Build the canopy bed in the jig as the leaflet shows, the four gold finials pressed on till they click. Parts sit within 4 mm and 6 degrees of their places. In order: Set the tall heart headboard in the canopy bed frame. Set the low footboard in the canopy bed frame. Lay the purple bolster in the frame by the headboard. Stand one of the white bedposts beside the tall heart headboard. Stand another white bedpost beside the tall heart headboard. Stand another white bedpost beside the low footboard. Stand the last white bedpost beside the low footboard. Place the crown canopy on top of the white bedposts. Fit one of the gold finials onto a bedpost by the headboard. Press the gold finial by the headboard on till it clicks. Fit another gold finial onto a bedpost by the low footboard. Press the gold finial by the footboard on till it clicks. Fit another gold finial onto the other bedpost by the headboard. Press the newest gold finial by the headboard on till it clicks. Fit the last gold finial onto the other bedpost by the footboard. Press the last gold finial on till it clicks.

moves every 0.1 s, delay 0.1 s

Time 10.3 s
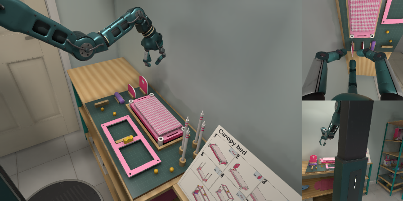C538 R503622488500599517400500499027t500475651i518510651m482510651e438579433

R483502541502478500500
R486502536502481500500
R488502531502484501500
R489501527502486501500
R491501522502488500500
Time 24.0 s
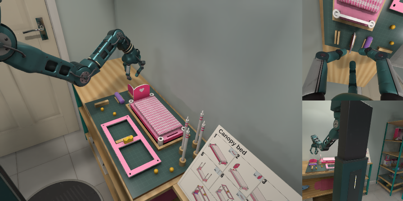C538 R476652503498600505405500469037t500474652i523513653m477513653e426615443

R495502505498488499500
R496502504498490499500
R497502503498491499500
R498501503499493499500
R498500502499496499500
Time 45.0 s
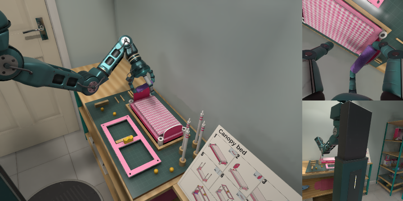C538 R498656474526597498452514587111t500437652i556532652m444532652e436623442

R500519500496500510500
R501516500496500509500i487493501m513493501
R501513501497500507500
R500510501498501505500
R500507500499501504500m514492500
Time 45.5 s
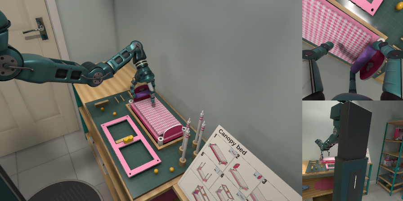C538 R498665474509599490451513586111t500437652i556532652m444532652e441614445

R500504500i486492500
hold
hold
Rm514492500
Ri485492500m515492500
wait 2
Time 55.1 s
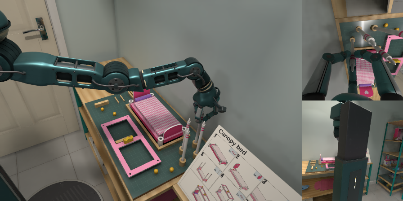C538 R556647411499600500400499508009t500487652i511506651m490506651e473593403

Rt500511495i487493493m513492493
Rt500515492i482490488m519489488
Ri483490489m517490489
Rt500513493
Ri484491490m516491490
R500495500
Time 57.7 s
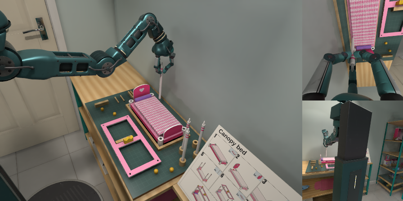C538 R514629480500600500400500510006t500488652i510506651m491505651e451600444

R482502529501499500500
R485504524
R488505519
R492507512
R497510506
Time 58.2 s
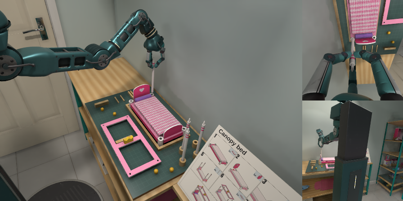C538 R506630493500600500400500509006t500488652i510506651m491505651e447598450

R500509501
hold
hold
hold
R501502500
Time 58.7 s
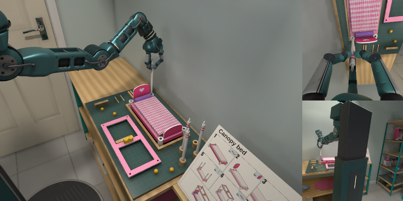C538 R505633495500600501400500509006t500488652i510506651m491505651e446599450

R502504500
R502503500m516492490
hold
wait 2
R500500501
R500500502
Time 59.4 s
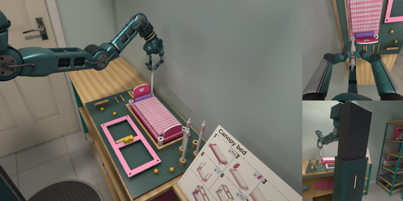C538 R505635495500600501400500509006t500488652i510506651m491505651e446599450

R500500502
hold
hold
R500502499
R500506499
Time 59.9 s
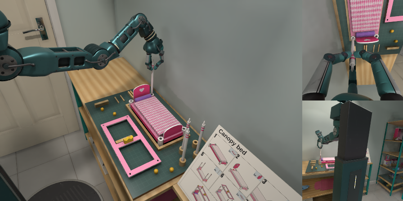C538 R505635495500600501400500509006t500488652i510506651m491505651e446598450

R499510499499500499500
R499512500
R499513501
R499513501m516492490
R499511500i485491490m516492490
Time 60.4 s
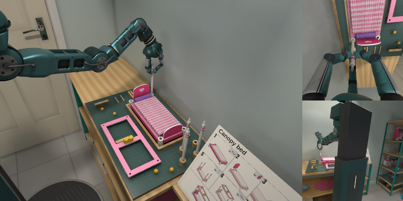C538 R505641495501600500400501509006t500488652i510506651m491505651e445602450

R500508499m516492490
R500504500500500499500i485490490m516492490
Rm516492490
Rm516492490
R500501500i485490490m516492490
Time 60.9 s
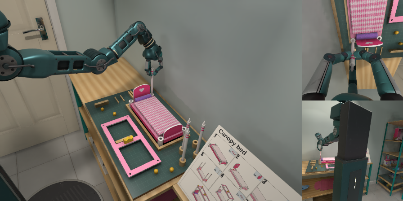C538 R505643495502600500400502509006t500488652i510506651m491505651e444604449

Rm516492490
Rm516492490
Rt500510495i488493493m513494493
Rt500503499i496497498m504498498
Rt500499500i501500500m499500500
Rt500499500m499501500
Rt500498500i501501500m499501500
Rt500498500i502501500m498501500
Rt500494500i505503500m494503500
Rt500491500i509505500m491505500
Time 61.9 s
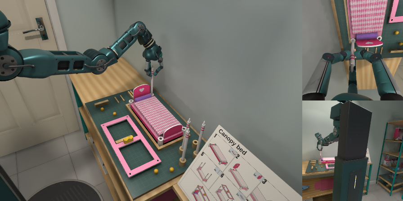C538 R505644495502600500400502509014t500484652i513508651m488507652e444604449

Ri507504501
Rt500495500i505503501m494503501
hold
hold
R500498500
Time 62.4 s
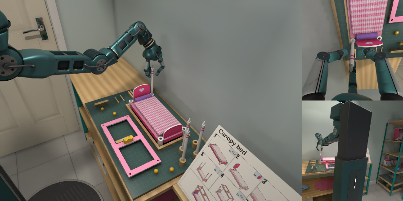C538 R505644495502600500400502509031t500476652i520512652m480512652e444604449

R500489500
R500478500
R500467500
R501460498
R506460488
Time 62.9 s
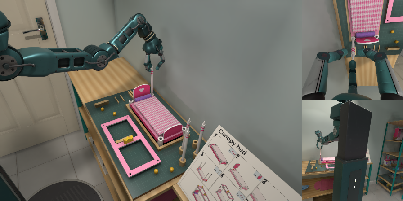C538 R505630495502600500400502509031t500476652i520512652m480512653e446597451

R511469476500501501500
R518484465500502501500
R522496457500503500500
R523504453
R523505453500502501500
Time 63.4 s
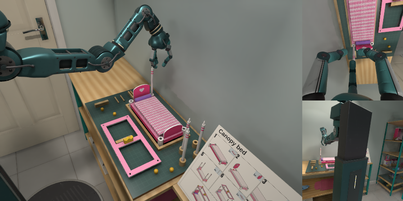C538 R515622475502600500401502512031t500476652i520512652m479512653e454600442

R523505453500503501500
R523505453
R523505453499502500500
R524505454499503500500
R524505454500503500500
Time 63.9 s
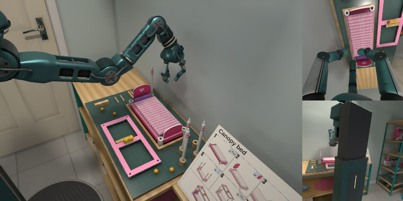C538 R528625449501600500401501517031t500476652i520512652m479512653e462604427

R523505453500502500500
R523505453500502500500
R523505454500502500500
R523504455500503500500
R522504456
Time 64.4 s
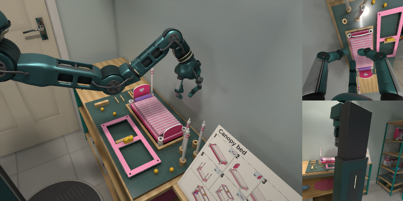C538 R541628424500600500402500521031t500476652i520512652m479512653e468603412

R520504459500502499500
R518504463500502499500
R516503468500502500500
R514502472
R512502476500501499500
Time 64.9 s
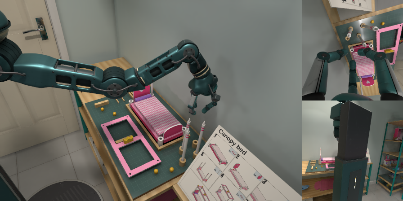C538 R550630405499600500403499524031t500476652i520512652m479512653e472598402

R510502479500501499500
R508501484
R505501489500501500500
R502501494
hold
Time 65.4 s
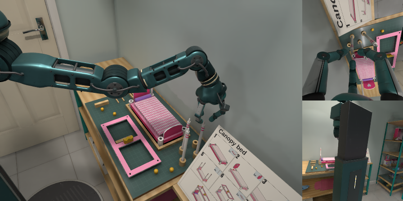C538 R554631396500600500403500526031t500476652i520512652m479512653e474593396

hold
R501509501
R503520501
R502529501
R501531501499500499500
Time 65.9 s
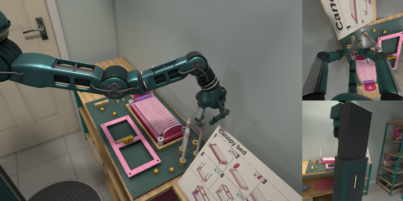C538 R555636396500600500403500526031t500476652i520512652m479512653e474594396

R500526500
R500517500
R499509500
hold
hold
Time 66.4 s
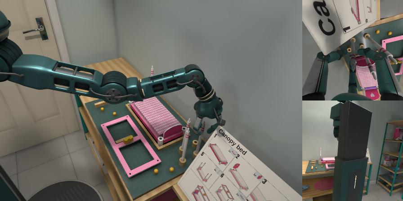C538 R555647396501600499403501526031t500476652i520512652m479512653e472599396

hold
Rt500502500i498499500m503499500
Rt500508500i493496500m507496500
Rt500512500i490494500m511494500
Rt500507500i495497500m505497500
Rt500504498i494496497m507496497
Rt500502500i498499500m502499500
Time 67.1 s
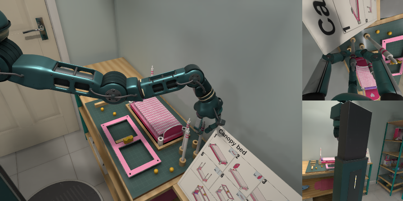C538 R555647396501600499403501526013t500486652i513508653m487507653e472599396

Rt500502499i497498498m504498498
Rt500508497i491495495m510494495
Rt500513493i484491490m517490489
Rt500514492i483490489m518490488
Rt500513493
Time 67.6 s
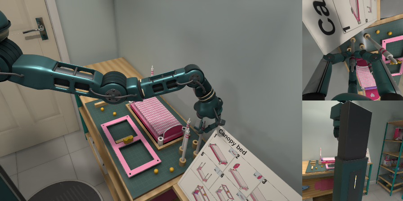C538 R555647396501600499403501526007t500488651i510506651m491505651e472599396

Rm516491490
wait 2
R500498500
R500492500e501491499
R500484500e501482499
R500477500e500477500
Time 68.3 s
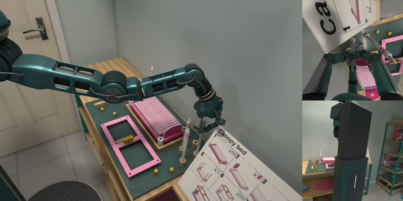C538 R555644396500600499403501526006t500488651i510506651m491505651e472595396

R499474500e501476500
R500472500e501476500
R500475500e501477500
R500479500e500478500
R500479500e500478500
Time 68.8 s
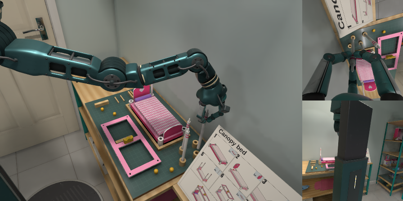C538 R555631396501600499403501526006t500488651i510506651m491505651e473585396

R500478500e500478500
R500482500e500480500
R499490500e500485500
R499497500e500495500
R500500500
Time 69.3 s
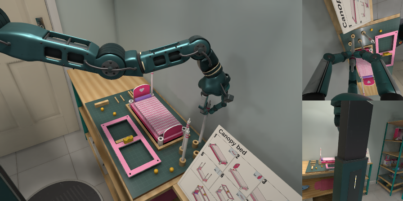C538 R555621396501600499403501526006t500488651i510506651m491505651e472574396

hold
hold
hold
R497492503
R493486507500499500500
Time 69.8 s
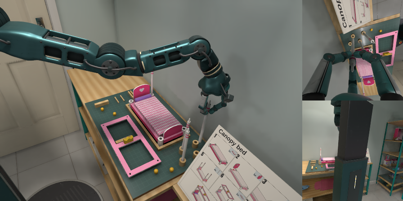C538 R555622396501600499403501526006t500488651i510506651m491505651e472574396

R483490517500498500500
R473498528500497501500
R467503536500496501500
R464504538500495501500
R463506538500495501500
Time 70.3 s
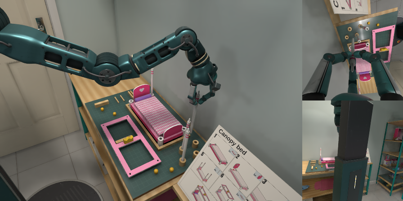C538 R542619410501600499402501521006t500488651i510506651m491505651e464590404

R463506538500495501500
R463506539500495501500
R463506539500495501500
R463506539500495501500
R464506539500496501500
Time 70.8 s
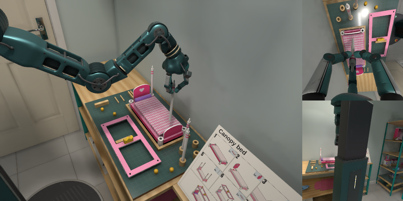C538 R522622431501600499401501511006t500488651i510506651m491505651e452602415

R464506539501496501500
R464506538501495501500
R464506538500495501500
R464505538500495500500
R464505537500495500500i484491490m517492489
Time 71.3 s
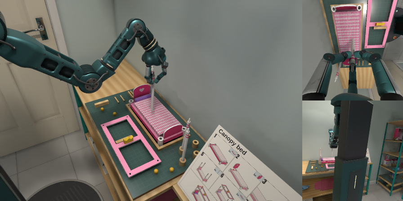C538 R504625450500600500400500504006t500488651i510506651m491505651e442608422

R465506536500496501500m517492489
R468505533500496501500m517492489
R471505530500496501500m517492489
R475505527500497500500m516492490
R478505524500497500500m516492490
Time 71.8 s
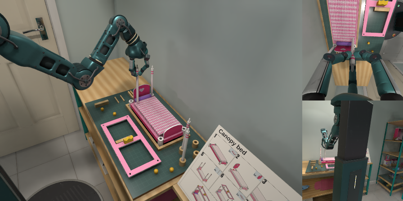C538 R485628469500600500400500495006t500488651i510506651m491505651e431610431

R482506519501498501500m517492490
R486508514501498501500m517492490
R493510508m517492490
R498510502m517492489
R500507500m517492489
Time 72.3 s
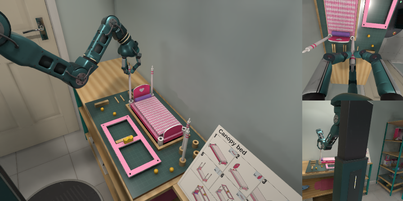C538 R477632478500600500400500491006t500488651i510506651m491505651e426612434

Rm517492489
Rm517492489
Rm517492490
Rm517492490
Rm517492489
Rm517492489
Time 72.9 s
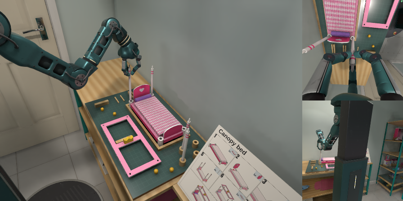C538 R477634479500600500400500491006t500488651i510506651m491505651e425612433

R502501500m517492489
R503503500m517492489
Rm517493489
R501501500m517493489
Rm517493490
Rm517493490
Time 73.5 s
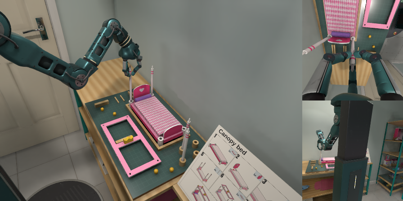C538 R477635479500600500400500491006t500488651i510506651m491505651e426612433

Rm517493490
Rm517493490
Rm517493490
Rm517493490
R500501500m517493489
R500504500m517493489
R499507500m517493490
R499509500500500499500m517493490
R498511501m517493490
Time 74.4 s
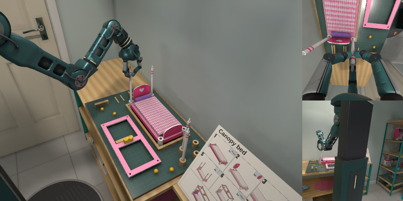C538 R477636479500600500400500491006t500488651i510506651m491505651e425613433

R498512501500500499500m517493490
R498513500499500499500m517493490
R499511500t501513493m517493490
R500508500t501513493m517493490
R501505500t501513493m517493490
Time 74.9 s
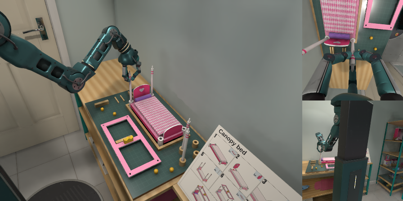C538 R477643479501600499400501491006t500488651i510506651m491505651e422615431

Rt501513493m517493490
Rt501513493m517493490
Rt501513493m517493490
Rt501513493m517493490
Rt501513493m517493490
Rt501510495i488493493m513495493
Rt500503499i496497498m505498498
Rt500499500i501500500m499500500
Rt500499500i501501500
Rt500498500i501501500m498501500
Rt500498500i502501500
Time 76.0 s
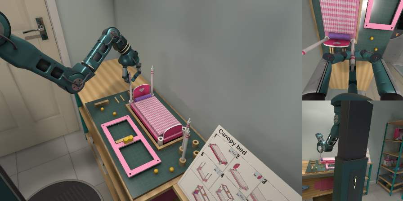C538 R477644479501600500400501491010t500486652i512507651m489506652e422615430

Rt500494500i505503500m493504500
Rt500491500i508505500m491505500
Ri507504501m492505501
Rt500495501
R500498500
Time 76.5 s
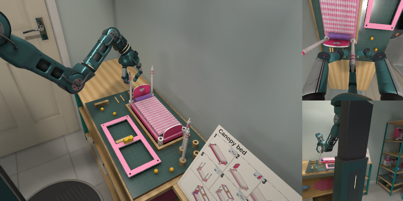C538 R477644479501600500400501491029t500477652i520511652m480511652e422615430

R500489500i501501501
R500477500m499501500
R500464500
R501455499
R505454494500501500500
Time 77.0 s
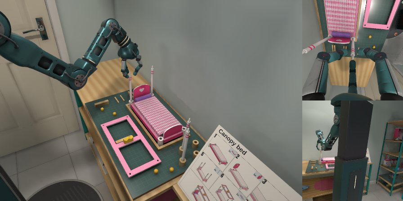C538 R477632479502600500400502491031t500476653i521512653m479512652e425613433

R512458486500502500500
R522475473500503501500
R531493462500505501500
R534504457500506501500
R535507457500505500500
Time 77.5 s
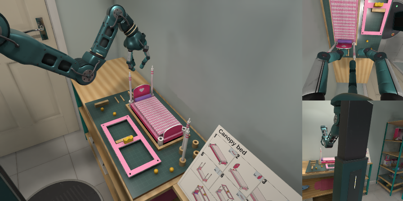C538 R488618465501600500400501498032t500476653i521512653m479512652e435607433

R534509458499505500500
R534509459500505500500
R534508459500505500500
R534508458500506499500
R534508458500506499500
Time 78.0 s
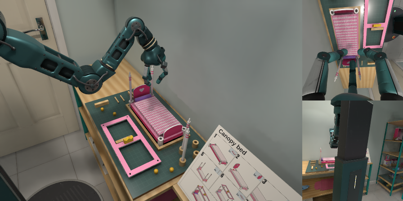C538 R507623442500600500400500507032t500476653i521512653m479512652e444607420

R534508458500505500500
R533507459500505500500
R532507460500505499500
R530507463500505499500
R528507466500505500500
